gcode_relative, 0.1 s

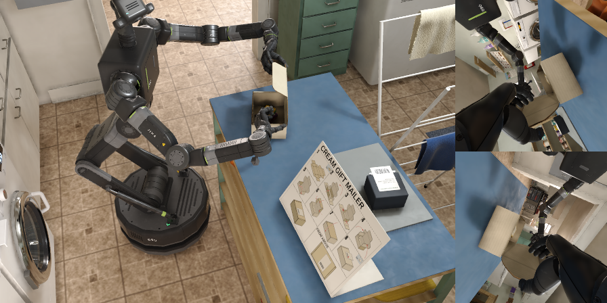R 617 -181 163, 67 68 -31, -71 70 0, 59, tips 15 10 125, 21 84 126, 4 84 125, -12 85 122, -27 84 111. L 615 158 160, 67 -68 -31, 71 70 0, 60, tips 15 -9 124, 21 -84 125, 4 -84 126, -13 -84 122, -27 -86 109. Base. Camera 623 -1512 1412, -10 67 -73, 99 11 -4

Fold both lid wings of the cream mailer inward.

T1 G91 G1 X8.8 Y6.7 Z-3.2
T2 G91 G1 X5.8 Y-6.2 Z-2.0 A0.0 B0.1 C1.5 S59.7
